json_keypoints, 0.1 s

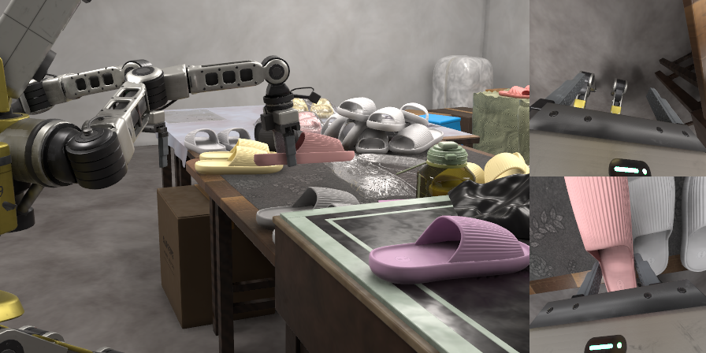R 515 -383 835, 11 -9 -99, -69 -72 -1, 55. L 400 -51 823, 0 0 -100, 0 -100 0, 110. Camera -808 -991 1153, 87 44 -24, 45 -89 -1
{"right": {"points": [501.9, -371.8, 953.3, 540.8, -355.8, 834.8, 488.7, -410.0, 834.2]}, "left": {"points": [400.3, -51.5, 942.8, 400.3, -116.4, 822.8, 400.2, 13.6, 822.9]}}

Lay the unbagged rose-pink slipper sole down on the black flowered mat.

{"right": {"points": [538.6, -334.2, 946.2, 575.1, -321.2, 827.9, 529.2, -369.2, 827.1]}, "left": {"points": [400.2, -51.3, 942.9, 400.1, -116.3, 822.9, 400.1, 13.7, 823.0]}}
